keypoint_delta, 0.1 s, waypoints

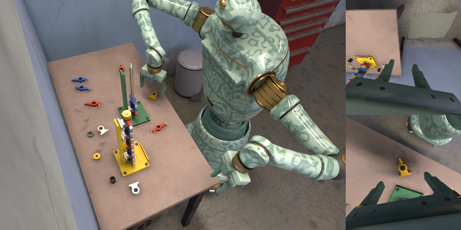R -23 947 873, -4 99 -9, 90 0 -43, 106. L 225 839 352, -41 91 -11, 24 -1 -97, 48. Base. Camera 1018, 7 80 60, 100 -8 0

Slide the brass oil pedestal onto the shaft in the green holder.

R501505502502501504508502518 L499501500 B500499501
